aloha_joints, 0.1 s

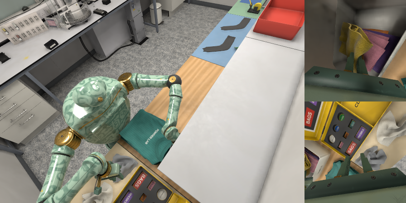R joints 104 56 -69 133 -133 130 74, 417 -219 227, 23 0 -97, -68 -71 -16, 32. L joints 113 29 -114 100 66 -72 21, 657 130 127, 73 1 -69, -69 -1 -73, 10. Torso joints 245. Base. Camera 704 -131 1054, -42 38 -82, 79 60 -12
[1.969, 0.504, -1.989, 1.750, 1.149, -1.265, 0.371, 0.09, 1.821, 0.971, -1.198, 2.316, -2.323, 2.261, 1.293, 0.29, 0.245, 0.000, 0.000, 0.000]

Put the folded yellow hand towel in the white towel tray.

[1.971, 0.504, -1.988, 1.744, 1.172, -1.259, 0.353, 0.00, 1.823, 0.971, -1.197, 2.317, -2.322, 2.262, 1.293, 0.29, 0.245, 0.000, 0.000, 0.000]
